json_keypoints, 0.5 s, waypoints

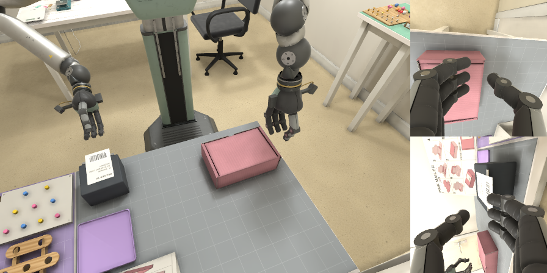R 519 -328 120, 95 12 -28, -27 -4 -96, 26, tips 0 -22 145, 23 21 147, 0 21 147, -23 21 147. L 711 239 154, 21 2 -98, 97 10 21, 24, tips 0 22 145, 23 -20 147, 0 -20 146, -23 -21 147. Base. Camera 1101 -86 686, -62 15 -77, 25 97 -2
{"right": {"points": [404.5, -343.0, 153.2, 525.2, -327.3, 142.0, 512.8, -329.3, 98.2], "thumb": [0.0, -22.4, 144.6], "index": [23.0, 20.8, 146.7], "middle": [0.0, 20.9, 146.7], "ring": [-23.0, 21.0, 146.7]}, "left": {"points": [686.2, 236.4, 271.2, 732.8, 241.4, 158.5, 689.7, 237.0, 149.2], "thumb": [0.0, 21.9, 144.9], "index": [23.0, -20.0, 146.7], "middle": [0.0, -20.1, 146.4], "ring": [-23.0, -20.5, 146.7]}, "base": [0.0, 0.0, 0.000]}

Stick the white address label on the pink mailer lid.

{"right": {"points": [437.7, -343.2, 119.3, 558.4, -327.5, 108.3, 545.9, -329.5, 64.3], "thumb": [0.0, -22.8, 144.7], "middle": [0.0, 20.8, 146.8], "ring": [-23.0, 21.0, 146.8]}, "left": {"points": [686.4, 236.2, 270.7, 733.3, 241.1, 158.1, 689.7, 236.8, 148.7], "thumb": [0.0, 22.0, 144.9], "index": [23.0, -20.4, 146.8], "middle": [0.0, -19.7, 146.0], "ring": [-23.0, -20.8, 147.0]}, "base": [0.2, 0.0, 0.000]}
